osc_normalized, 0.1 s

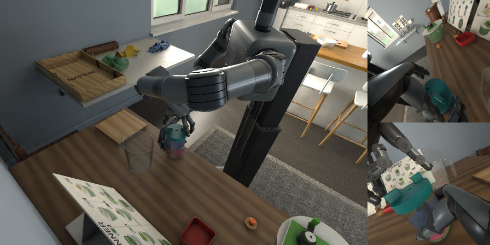R 359 155 59, -38 82 -42, 91 41 -1, 79, tips 16 -2 125, 28 93 125, 6 95 125, -17 93 121. L 359 160 165, 1 0 -100, 86 -51 0, 96, tips 17 13 122, 29 -106 123, 6 -107 124, -13 -41 66. Base. Camera 436 794 747, -12 -75 -65, -99 8 10

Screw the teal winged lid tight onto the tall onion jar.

[0.000, 0.000, 0.000, 0.000, 0.000, 0.000, -0.34, 0.000, 0.000, 0.000, 0.000, 0.000, 0.000, 0.000, 0.000, 0.000, 0.000, 0.000, 0.000, -0.001, -0.003, 0.001, -0.005, -0.001, 0.303, -1.00, 0.000, 0.000, 0.000, 0.000, 0.000, 0.000, 0.000, 0.000, 0.000, 0.000, 0.000, 0.000, 0.000, 0.000, 0.000]
